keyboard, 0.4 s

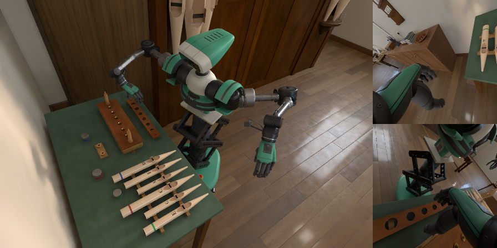R -297 955 1183, 2 100 -1, 97 -2 -23, 74, tips 15 2 125, 21 91 126, 4 91 125, -13 92 121, -28 94 108. L 366 811 561, -1 100 1, 21 0 98, 62, tips 15 -9 125, 21 -85 126, 4 -86 125, -12 -86 122, -26 -84 111. Base. Camera 1093, 4 70 71, 100 -6 0

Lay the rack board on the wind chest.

R> d24 f13 s24 q25
